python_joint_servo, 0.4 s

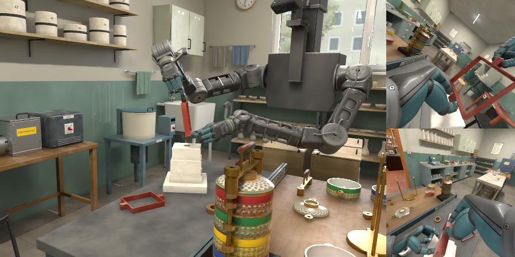R joints 68 35 -33 71 84 -87 -1, 646 -217 342, -22 37 -90, 83 55 2, 3, tips 15 34 124, 16 58 125, 7 45 62, -10 43 56. L joints 42 -1 -63 82 -27 -55 143, 626 -187 198, 56 -77 -30, -81 -59 0, 15, tips 15 -26 124, 15 -68 126, 6 -44 74, -10 -40 66. Torso joints 370. Base. Camera 1515 492 424, -78 -60 -18, -61 79 3
right.servo_j([1.186, 0.610, -0.584, 1.238, 1.475, -1.520, -0.020])
right.gripper.move(0.003)
right.move_thumb(0.015, 0.034, 0.124)
right.move_index(0.016, 0.058, 0.125)
right.move_middle(0.007, 0.045, 0.062)
right.move_ring(-0.010, 0.043, 0.056)
left.servo_j([0.730, -0.022, -1.101, 1.436, -0.466, -0.968, 2.501])
left.gripper.move(0.015)
left.move_thumb(0.015, -0.026, 0.124)
left.move_index(0.015, -0.068, 0.126)
left.move_middle(0.006, -0.044, 0.074)
left.move_ring(-0.010, -0.040, 0.066)
torso.move(0.370)
base.move(0.000, 0.000, 0.000)

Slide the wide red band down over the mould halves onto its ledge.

right.servo_j([1.188, 0.609, -0.584, 1.236, 1.475, -1.520, -0.020])
right.gripper.move(0.000)
right.move_thumb(0.017, 0.047, 0.120)
right.move_index(0.018, 0.046, 0.120)
right.move_ring(-0.010, 0.042, 0.056)
left.servo_j([0.732, -0.031, -1.101, 1.421, -0.469, -0.963, 2.504])
left.gripper.move(0.006)
left.move_thumb(0.015, -0.032, 0.124)
left.move_index(0.016, -0.059, 0.126)
left.move_middle(0.006, -0.043, 0.075)
left.move_ring(-0.010, -0.040, 0.067)
